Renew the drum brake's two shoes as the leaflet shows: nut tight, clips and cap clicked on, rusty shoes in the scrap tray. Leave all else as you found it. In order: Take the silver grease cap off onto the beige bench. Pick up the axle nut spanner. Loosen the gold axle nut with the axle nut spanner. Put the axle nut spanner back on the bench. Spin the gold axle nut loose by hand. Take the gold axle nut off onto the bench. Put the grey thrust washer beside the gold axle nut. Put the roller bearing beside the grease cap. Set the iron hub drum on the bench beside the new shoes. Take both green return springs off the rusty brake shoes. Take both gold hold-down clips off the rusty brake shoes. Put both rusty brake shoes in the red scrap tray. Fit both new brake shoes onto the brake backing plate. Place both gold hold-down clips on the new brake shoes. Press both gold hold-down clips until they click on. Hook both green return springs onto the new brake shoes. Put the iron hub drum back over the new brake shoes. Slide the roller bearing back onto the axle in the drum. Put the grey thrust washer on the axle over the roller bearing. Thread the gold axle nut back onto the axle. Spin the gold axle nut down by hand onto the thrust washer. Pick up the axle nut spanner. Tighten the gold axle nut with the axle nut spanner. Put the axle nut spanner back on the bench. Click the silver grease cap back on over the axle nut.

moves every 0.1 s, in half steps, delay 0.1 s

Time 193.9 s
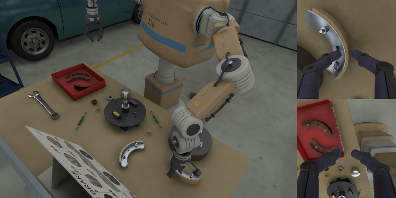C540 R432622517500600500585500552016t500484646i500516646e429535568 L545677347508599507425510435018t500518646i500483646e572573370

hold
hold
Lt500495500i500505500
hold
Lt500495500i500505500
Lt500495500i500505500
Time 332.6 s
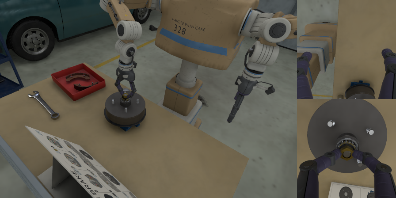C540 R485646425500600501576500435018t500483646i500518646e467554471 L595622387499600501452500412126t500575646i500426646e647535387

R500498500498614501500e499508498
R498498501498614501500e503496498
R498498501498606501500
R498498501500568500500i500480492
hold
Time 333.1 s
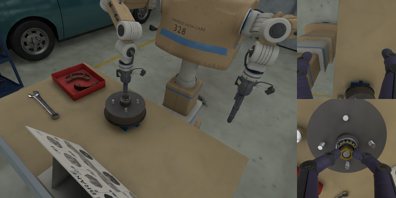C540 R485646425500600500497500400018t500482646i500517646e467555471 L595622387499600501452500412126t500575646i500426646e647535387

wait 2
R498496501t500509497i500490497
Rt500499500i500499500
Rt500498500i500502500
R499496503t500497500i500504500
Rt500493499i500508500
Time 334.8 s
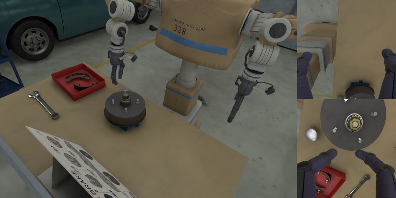C540 R473630435500600499469499405033t500475646i500524647e458541484 L595622387499600501452500412126t500575646i500426646e647535387

R402504584502538499500e448510582
R400502585501538502500e455510585
R404502584501538502500e464512581
R404504584501538502500e471516576
R403502582500538500500e478514572
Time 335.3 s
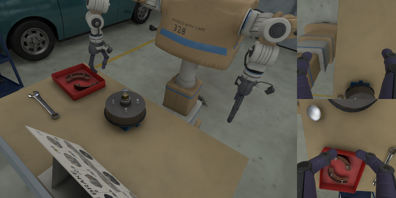C540 R447631456500600500439500421033t500475646i500524647e444543507 L595622387499600501452500412126t500575646i500426646e647535387

R403502582500538500500e485510568
R404502584501538502500
R403502585501538502500
R407502580501538502500
R412502574501534502500
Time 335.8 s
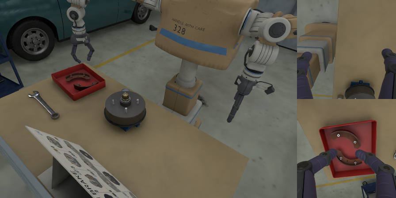C540 R422633477501600499416500445033t500475646i500524647e440547526 L595622387499600501452500412126t500575646i500426646e647535387

R435500557501526502500
R468498531
hold
hold
hold
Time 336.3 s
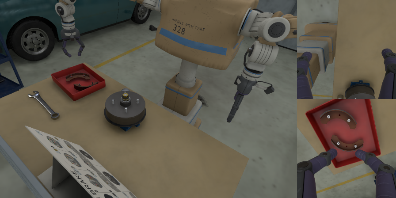C540 R408633489501600500408501462033t500475646i500524647e440549530 L595622387499600501452500412126t500575646i500426646e647535387

hold
hold
R506496498
hold
R506496498
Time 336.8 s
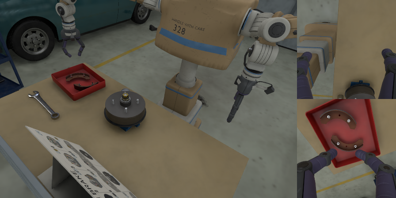C540 R409633489500600500408500461033t500475646i500524647e440549530 L595622387499600501452500412126t500575646i500426646e647535387

hold
R503496501
hold
B500496504
B500487514
B501474528
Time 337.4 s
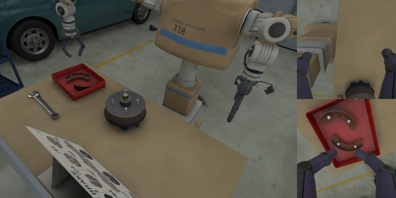C540 R409633488500600500408500461033t500475646i500524647e439549530 L595622387499600501453500412126t500575646i500426646e647535388

R496500505500502500500 B502461541
B503450553
R497500504 B504442562
B505438566
B505437568
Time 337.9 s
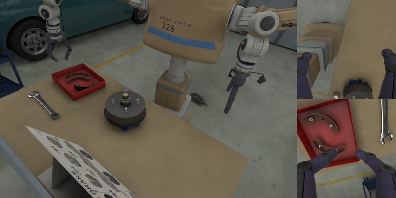C540 R393633473500600500415500448033t500475646i500524647e417549518 L593622402499600501467500406126t500575646i500426646e644534410

B505437568
B504443561
B503449553
B502461542
B501473529
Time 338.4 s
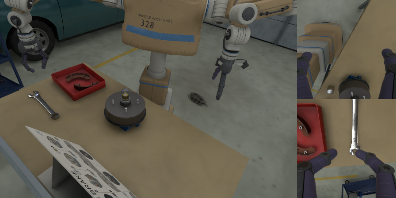C540 R375633447500600500428500430033t500475646i500524647e389549496 L585622422499600500488500401126t500575646i500426646e634535441

B500488513
hold
hold
hold
hold
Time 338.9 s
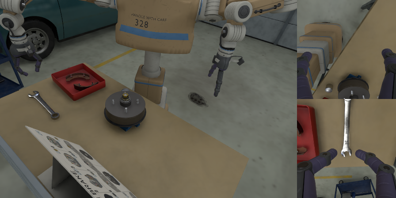C540 R373633440500600500432500427033t500475646i500524647e383549491 L585622426498600500494500400126t500575646i500426646e631535448

hold
hold
hold
R504526501
R504560501
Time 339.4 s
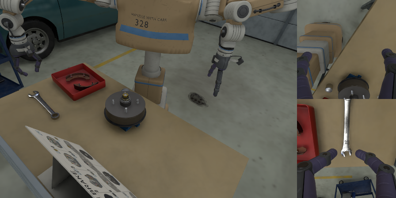C540 R372633440500600500432500427033t500475646i500524647e383549491 L584622426499600500494500400126t500575646i500426646e631535448

R504588499
R504600497
R504602497498498500500e505562477
R504602499e509568480
R504590499
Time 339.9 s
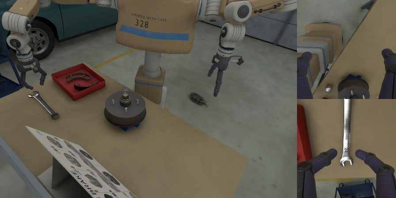C540 R373655440500600501432501427033t500475646i500524647e384560486 L584622426498600500494500400126t500575646i500426646e631535448

R504574499
R504542501
R502514502
R502498502
hold
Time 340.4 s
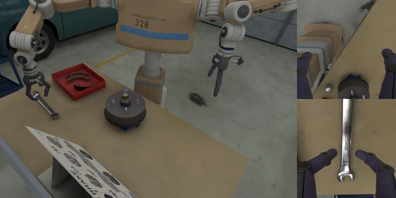C540 R373671439500600500432500426033t500475646i500524647e386570483 L584622426498600500494500400126t500575646i500426646e631535448

hold
hold
R500496502
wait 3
R503518504
R503538504
R503546504
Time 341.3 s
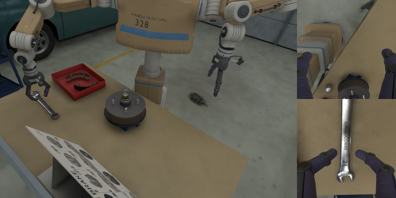C540 R373672439500600500432500426033t500475646i500524647e386571483 L584622426498600500494500400126t500575646i500426646e631535448

R500538502
R502520502
hold
R502496502
hold
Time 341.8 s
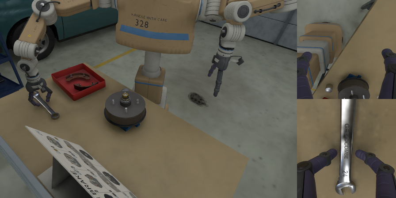C540 R373681439500600500432500426033t500475646i500524647e388576481 L584622426499600500494500400126t500575646i500426646e631535448

hold
R502500502
R503504504
R503504504
R502504502
R502504502
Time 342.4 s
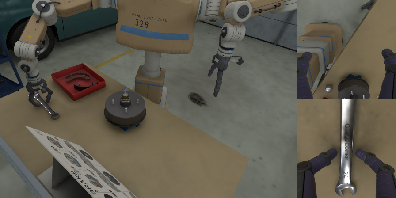C540 R373682439500600500432500426033t500475646i500524647e389577480 L584622426498600500494500400126t500575646i500426646e631535448

R502496502i500501500
hold
Ri500501500
hold
hold
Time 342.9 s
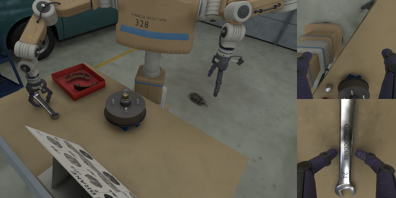C540 R373682439500600500432500426033t500475646i500524646e389577480 L584622426499600500494500400126t500575646i500426646e631535448

hold
Rt500504500i500496500
R500498502500498500500i500495500
Rt500504500
Rt500504500i500495500
Rt500499500
Rt500499500i500495500
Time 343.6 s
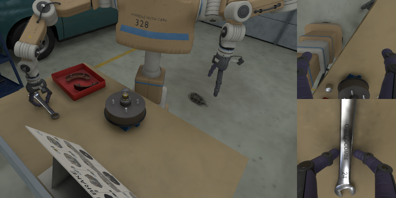C540 R373682439500600500433500426023t500479646i500519646e389577480 L584622426498600500494500400126t500575646i500426646e631535448

Rt500506498i500492497
Rt500521492i500474487
Rt500531484i500460474
Rt500533482i500456470
Rt500530484i500461475
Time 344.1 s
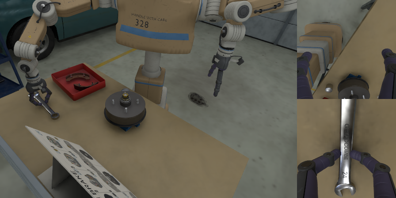C540 R373681439500600500433500426008t500487643i500512644e389577480 L584622426498600500494500400126t500575646i500426646e631535448

hold
Ri500462474
Rt500526485i500461473
R501502504
R501494504
R503484504
R503474504
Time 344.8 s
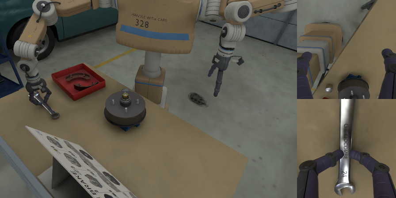C540 R373681439500600500433500426009t500487643i500512644e389577480 L584622426498600500494500400126t500575646i500426646e631535448

R503472504
R503478504
R502486502
hold
hold
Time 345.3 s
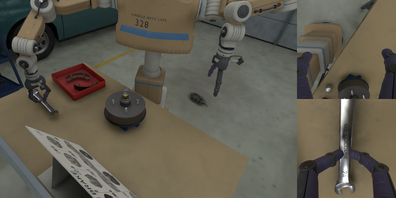C540 R373677440500600500433500426009t500487643i500512645e387574482 L584622426499600500494500400126t500575646i500426646e631535448

R516462502500494500500
R538432498500486500500
R576424495500472500500
R610436494500460500500
R626444491500454500500e509468480
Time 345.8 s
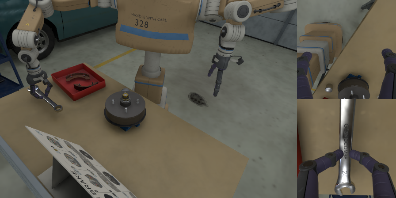C540 R383666439500600500444500417009t500487643i500512645e384567485 L584622426499600500494500400126t500575646i500426646e631535448

R630444489500450500500e519466465
R628446491502450500500e527468453
R630446491502450500500
R632446492502450500500
R628446491502452498500e555468437
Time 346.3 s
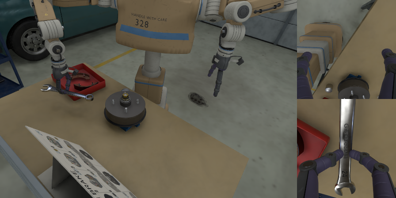C540 R416653436499600499484499401009t500487643i500512645e391559475 L584622426499600500494500400126t500575646i500426646e631535448

R630444491502450498500e569452433
R628446491500452500500e581452433
R628446491500452500500e588456438
R628448491502452498500e593448448
R620448492502454498500e597448457
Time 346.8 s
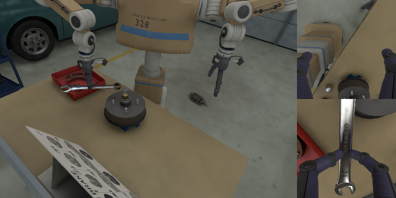C540 R445642433499600499523500403009t500487643i500512645e406550462 L584622426499600500494500400126t500575646i500426646e631535448

R604456495500460500500e588462467
R563472499500476500500e552482482
Re521494493
R498496502
R494496503500500498500
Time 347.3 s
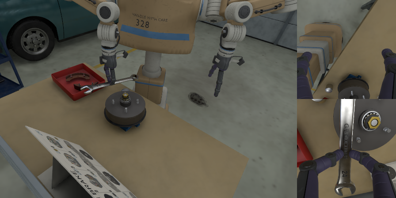C540 R467633431499600500549500413009t500487643i500512645e423542455 L584622426498600500494500400126t500575646i500426646e631534448

hold
R500496502 B499500501
B493504508
B481510521
B468517535
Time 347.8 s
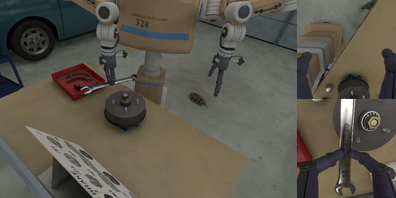C540 R467634431500600500550500413009t500487643i500512645e424542455 L585622427499600501494501400126t500575646i500426646e632534450

B457522547
B451525554
B449525557
B453524553
B459521545
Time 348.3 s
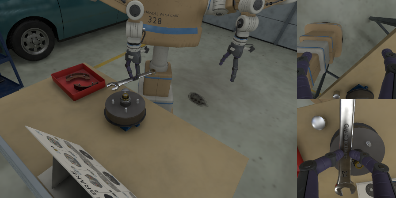C540 R495633445500600500563500423009t500487643i500512645e448541460 L612622460498600500511500401126t500575646i500426646e655534489

B471515532
B486508516
hold
hold
hold
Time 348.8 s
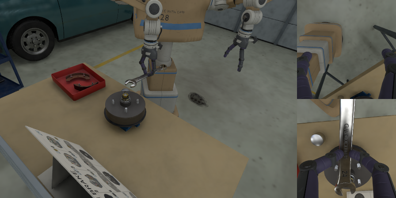C540 R510633454500600500570500429009t500487643i500512645e462542465 L625622480498600500520500402126t500575646i500426646e664534513

hold
hold
hold
hold
R496522498 L458504501495496507500t500497500i500504500
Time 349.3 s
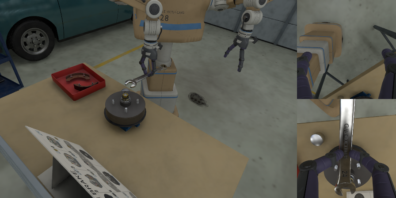C540 R510633454500600500570500429009t500487643i500512645e462542465 L625622480498600500520500402126t500575646i500426646e664534513

R495544495 L417510504490490517500t500488500i500512500
R494550497 L389514505487488523500i500512500
R498536500 L379514504487486525500t500490500i500511500
R498520502 L373516499487486527500t500493500i500511500e464514449
L374516493489486529500t500494500i500511500e458518447
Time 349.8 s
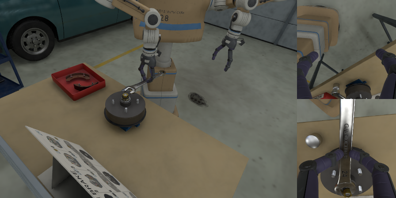C540 R509643453500600500570500429009t500487643i500512645e463549463 L602625480484598490529495405103t500561647i500441647e659537504

L372518491488486531500t500495500i500511500e451526442
L370518493488486531500t500494500i500511500
L369518499488488531500t500493500i500512500
L372518507488488531500t500492500i500512500
R500496504 L377516516488486531500t500492500i500505500
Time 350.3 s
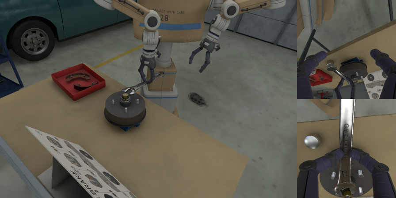C540 R509644453500600500570500429009t500487643i500512645e463549463 L573630477465591480540495409078t500552647i500457647e646543491

L381518522490486531500t500492500i500505500e419554452
L389520515491490529500t500492500i500504500
L399526504493492525500t500492500
L424532493496494516500t500497499i500508499
L447538488t500487497i500521495
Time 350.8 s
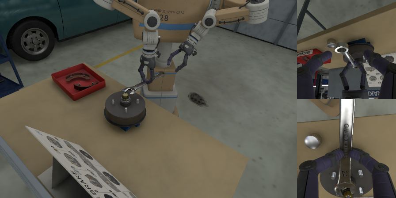C540 R509644453500600500570500429009t500487643i500512645e463549463 L543636479447579469550499413056t500539647i500465647e627557480

L461542485t500495499i500505499
L469540486498500502500t500500501i500493501
L481524492
Li500492501
hold
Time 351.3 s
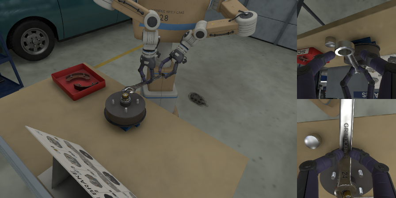C540 R509644453500600500570500429009t500487643i500512645e463549463 L533645475445577468551500414048t500534646i500469646e620570479

hold
hold
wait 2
R502496504 L502498504
hold
hold
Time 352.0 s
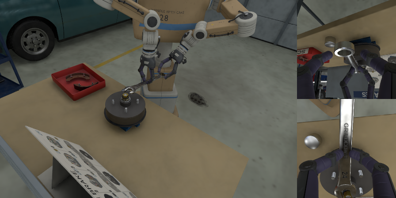C540 R509644453500600500570500429009t500487643i500512645e463549463 L533645476445577467551500414051t500534646i500466646e620570479

hold
L498504504500498500500t500494499i500505500
L495508505
L495506505500498500500t500495500
Lt500496500i500505500
Lt500496500i500505500
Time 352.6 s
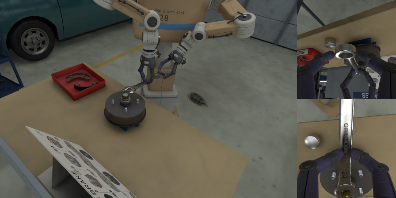C540 R509644453500600500570500429009t500487643i500512645e463549463 L532647476445577467552500415041t500528646i500471646e619572479

Lt500495500i500505500
Lt500495500i500505500
Lt500499500i500501500
Lt500488496i500519494
Lt500475489i500537482
L502498502t500467482i500547471
Li500546472
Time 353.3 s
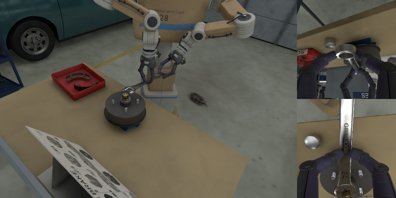C540 R509644453500600500570500429009t500487643i500512645e463549463 L532647476445577467552500415029t500523645i500477646e619572479

Lt500467483i500547472
Lt500468484
L500496504
R498498502500496500500 L495492505500498500500
R494498501500494500500 L491488507500496500500
